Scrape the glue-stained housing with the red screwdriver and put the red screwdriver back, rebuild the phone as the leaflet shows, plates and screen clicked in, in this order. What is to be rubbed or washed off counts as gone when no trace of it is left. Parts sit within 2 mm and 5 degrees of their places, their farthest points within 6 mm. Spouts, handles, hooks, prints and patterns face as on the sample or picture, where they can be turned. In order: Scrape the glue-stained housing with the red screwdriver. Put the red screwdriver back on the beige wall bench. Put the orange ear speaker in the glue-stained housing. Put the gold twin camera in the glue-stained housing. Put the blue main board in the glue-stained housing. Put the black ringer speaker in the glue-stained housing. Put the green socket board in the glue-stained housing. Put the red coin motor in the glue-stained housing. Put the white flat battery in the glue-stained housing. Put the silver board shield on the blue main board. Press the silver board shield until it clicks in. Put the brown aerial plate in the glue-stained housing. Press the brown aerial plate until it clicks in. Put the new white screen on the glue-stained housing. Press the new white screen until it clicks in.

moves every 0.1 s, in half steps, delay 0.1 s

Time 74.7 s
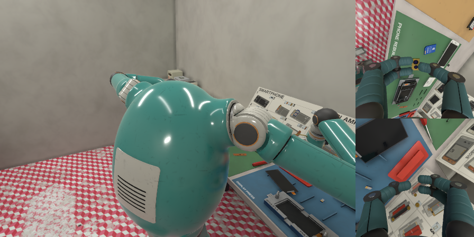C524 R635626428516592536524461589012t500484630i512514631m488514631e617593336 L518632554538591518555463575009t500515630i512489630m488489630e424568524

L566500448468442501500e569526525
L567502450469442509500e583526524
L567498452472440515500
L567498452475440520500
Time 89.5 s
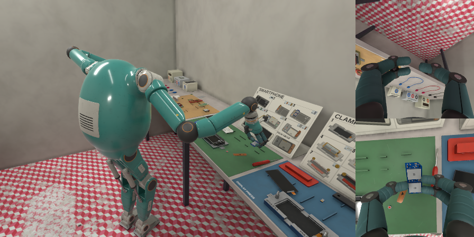C524 R598634471533593514540499408022t500480629i512519630m488519630e510602440 L397626667529592525417511555014t500516629i512485631m488485631e316541627

B504511500
B503509500
B503507500
hold
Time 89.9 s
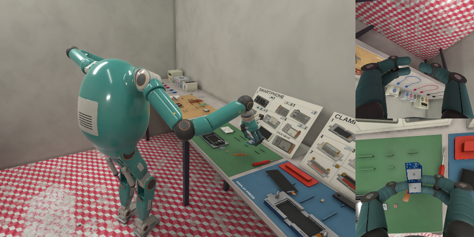C524 R596634474533593514540499408022t500480629i512519630m488519630e508602444 L394626670529592525417511555014t500516629i512485631m488485631e314541631

B501502500
hold
hold
hold
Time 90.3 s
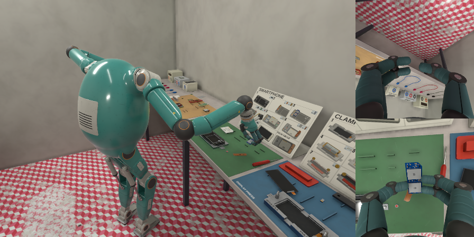C524 R596634475533593514540499408022t500480629i512519630m488519630e508602444 L394626671529592525417511555014t500516629i512485631m488485631e314541631

hold
R495496505
R486492514
R468492530502500500500
R451494547504500499500
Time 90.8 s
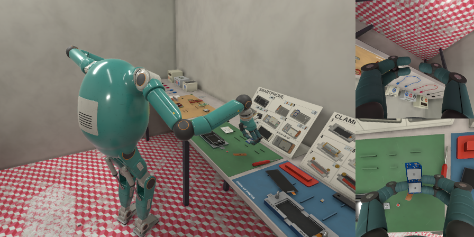C524 R593633477533593514540499408022t500480629i512519630m488519630e506603444 L394626671529592525417511555014t500516629i512485631m488485631e314541631

R437496561506500499500
R430498568506500499500
R427500571506498501500
R427500571505498505500
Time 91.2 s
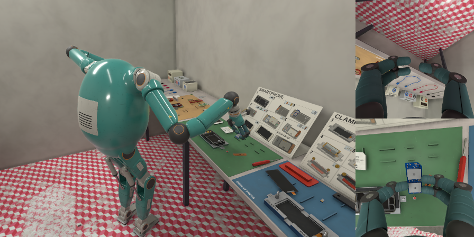C524 R580632490535592517540502408022t500480629i512519630m488519630e500609444 L394626671529592525417511555014t500516629i512485631m488485631e314541631

R429498573502500512500e505504505
R429498573497500517500e527468493
R429498574490498524500e555432489
R431500572485498531500e582408503
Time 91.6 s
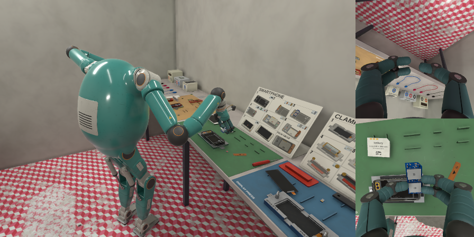C524 R561632508523596516540505408022t500480629i512519630m488519630e505603443 L394626671529592526417511555014t500516629i512485631m488485631e314541631

R435514572479500534500e592406519
R442532564479500534500e584436543
R460550543486500525500e552480542
R479562522492500513500
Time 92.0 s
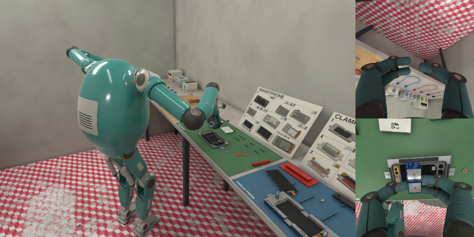C524 R549637520503600503539501408022t500480629i512519630m488519630e521590450 L394626671529592526417511555014t500516629i512485631m488485631e314541631

R491554508
R498532502
R500516500
hold
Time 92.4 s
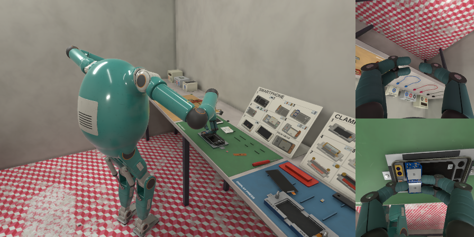C524 R547647522499600500539500408022t500480629i512519630m488519630e521593451 L394626671529592526417511555014t500516629i512485631m488485631e314541631

hold
R498502502
R497506505500500498500
R493512505499498496500
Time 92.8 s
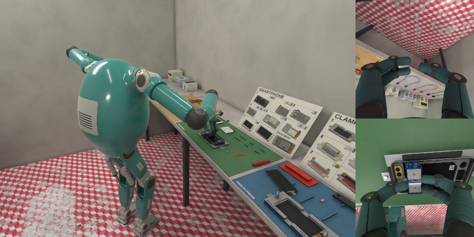C524 R547648522500600500539500408022t500480629i512519630m488519630e521593452 L394626671529592525417511555014t500516629i512485631m488485631e314541631

R493516505499498496500
R495514505
R498510502
R500506500
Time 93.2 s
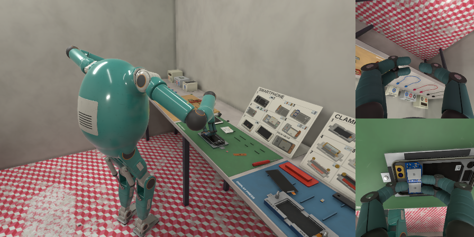C524 R546650523502600500540499408022t500480629i512519630m488519630e521595452 L394626671529592525417511555014t500516629i512485631m488485631e314541631

hold
hold
Ri500499500m500499500
Rt500501500m500499500
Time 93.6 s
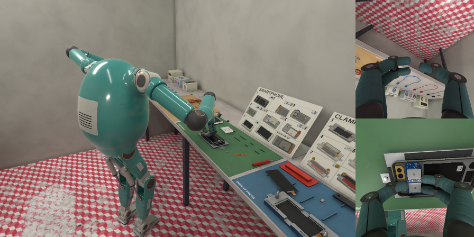C524 R546651523502600500540499408022t500480629i512519630m488519630e521595452 L394626671529592525417511555014t500516629i512485631m488485631e314541631

Rt500499500i500501500m500501500
Rt500498500i500502500m500502500
Rt500497500i500503500m500503500
hold
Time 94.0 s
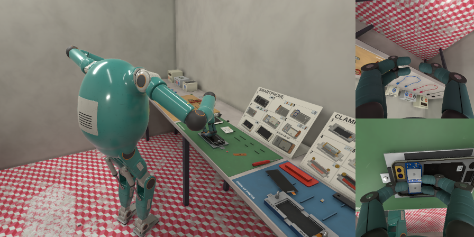C524 R546651523502600500540499408024t500479629i512521631m488521630e521595452 L394626671529592525417511555014t500516629i512485631m488485631e314541631

hold
Rt500498501
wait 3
R500490502t500500501
R500476502t500502499i500498499m500498499
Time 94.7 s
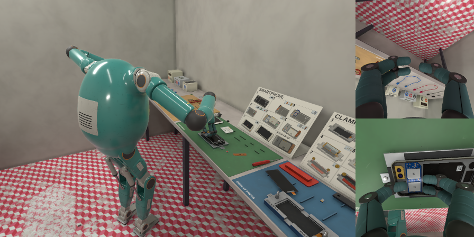C524 R546650523501600500540500408029t500477630i512522631m488522631e521594452 L394626671529592525417511555014t500516629i512485631m488485631e314541631

R503452504502500498500t500503498
R508432509506502497500t500503499
R525428528515506491500t500499501i500500501m500501501
R541438550526510484500t500500501i500499500m500499500
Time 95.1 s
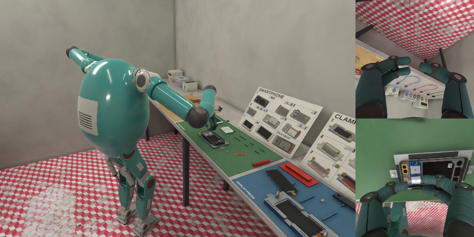C524 R549637526505600506538503408024t500479629i512521630m488521630e523591452 L394626671529592526417511555014t500516629i512485631m488485631e314541631

R553462566533514480500t500501500i500498500
R559488575538516482500t500499500i500499500m500500501
R562502581534514486500t500502499i500498500m500499500
R565504585527514493500t500502500i500498500m500497500
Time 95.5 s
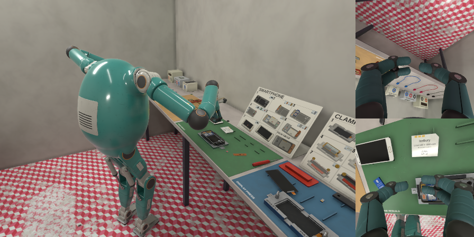C524 R561632542519594529530523407024t500479629i512520630m488521631e524597458 L394626671529592525417511555014t500516629i512485631m488485631e314541631

R567502586514514502500t500501500i500499500m500499500
R565502587503514508500t500502500i500499500m500498500
R562500583490514514500t500499500m500499500
R560500581479514518500t500501499i500498499m500498499
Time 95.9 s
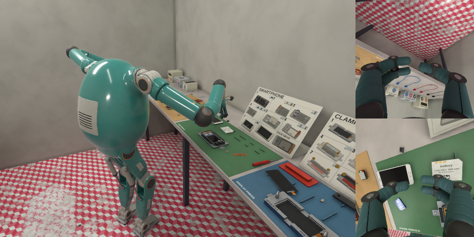C524 R575633560517594530518527406020t500481629i512518630m488518630e534599478 L394626671529592526417511555014t500516629i512485631m488485631e314541631

R555502574473512519500t500499500i500500501m500500501
R547508565471510519500t500502500i500499500m500499500
R542514560468510517500t500502500i500499500m500499500
R532532549474508512500t500500501i500500501m500499500
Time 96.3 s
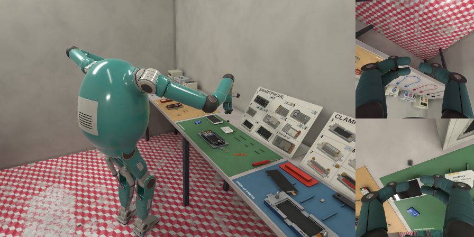C524 R586635574504600508507508401018t500482629i512517630m488518630e543593509 L394626671529592526417511555014t500516629i512485631m488485631e314541631

R522554533483506507500i500500501
R512556514492504503500
R505538503
R502520500
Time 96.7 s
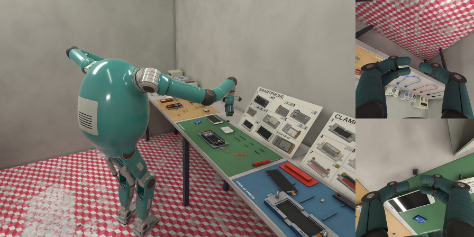C524 R589645578500600500504500400019t500481629i512517631m488517630e541593522 L394626671529592525417511555014t500516629i512485631m488485631e314541631

Ri500500499
hold
hold
R500504500
R502510500500504500500
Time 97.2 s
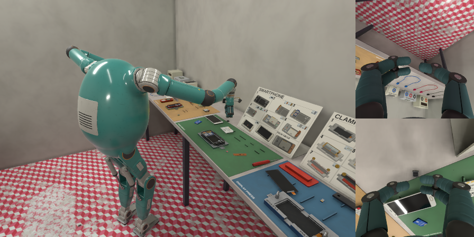C524 R589646578500600500504500400019t500481629i512517630m488517630e541593521 L394626671529592525417511555014t500516629i512485631m488485631e314541631

R504520497500508500500
R504526497500508498500
R504532497500508498500
R504530499500506500500
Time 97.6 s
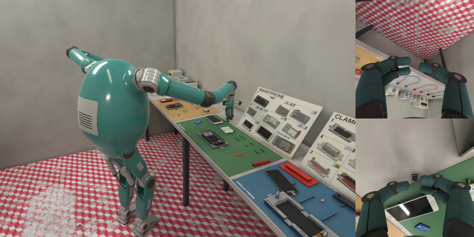C524 R590652578501600500498500400019t500481629i512517630m488517630e540595522 L394626671529592525417511555014t500516629i512485631m488485631e314541631

R502524498
R500514500
hold
R500502500
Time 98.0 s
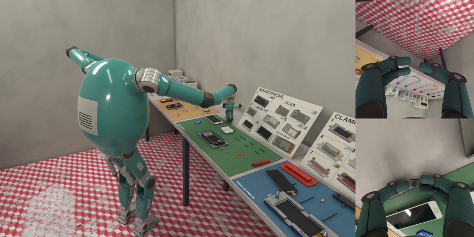C524 R590655578500600500497500400019t500481629i512517630m488517630e539596523 L394626671529592525417511555014t500516629i512485631m488485631e314541631

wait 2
Rt500504500i500496500m500496500
Rt500505500m500495500
Rt500505500i500495500
Rt500504500i500495500m500495500
Rt500503500i500495500m500496500
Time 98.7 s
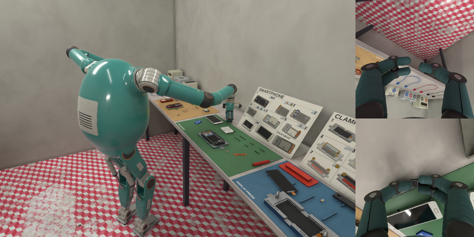C524 R590655578500600500497500400010t500486630i512513630m488513630e539596523 L394626671529592525417511555014t500516629i512485631m488485631e314541631

Rt500499499i500500499m500499499
Rt500501498i500499498m500499498
hold
Rt500503499i500498500m500498500
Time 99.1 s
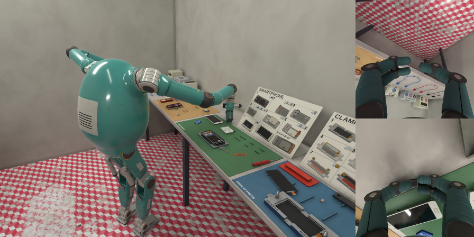C524 R590655578500600500497500400010t500486629i512512630m488512630e539596523 L394626671529592525417511555014t500516629i512485631m488485631e314541631

Ri500498500
hold
Rm500497499
hold
R500500500
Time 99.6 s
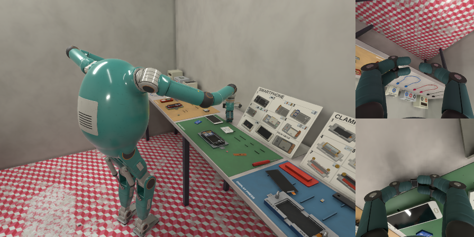C524 R590655578500600500497500400009t500486629i512512631m488512631e539596523 L394626671529592525417511555014t500516629i512485631m488485631e314541631

R500490500
R500476500
R500450500
R499428496502494500500
R493416483505478495500e519474452
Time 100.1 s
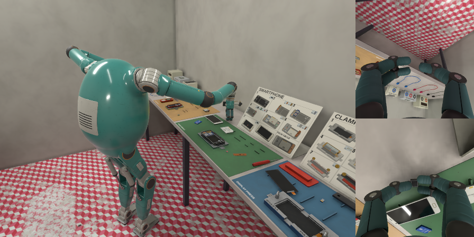C524 R590647577501600500497500400009t500486629i512512631m488512631e541593521 L394626671529592525417511555014t500516629i512485631m488485631e314541631

R487418470511464492500
R483446456514450490500
R480474451514442486500
R477492449514440484500
